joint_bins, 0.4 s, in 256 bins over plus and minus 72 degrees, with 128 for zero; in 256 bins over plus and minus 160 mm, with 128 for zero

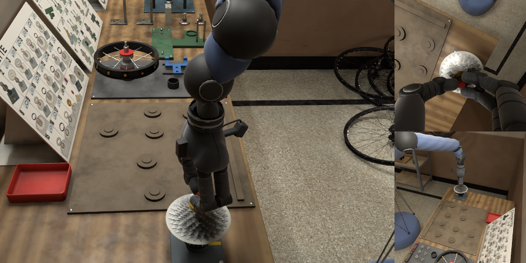R joints -37 137 28 106 -62 29 69, 732 -449 143, 0 -1 -100, 34 94 -1, 4, tips 0 -15 158, 15 12 160, -15 12 160. Torso joints 587. Base. Camera 1137 -88 728, -58 -53 -62, -70 71 4

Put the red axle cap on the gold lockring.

129 128 128 127 127 129 127 22 128 127 128 128 131 128 128 130 128 128 128 128 128
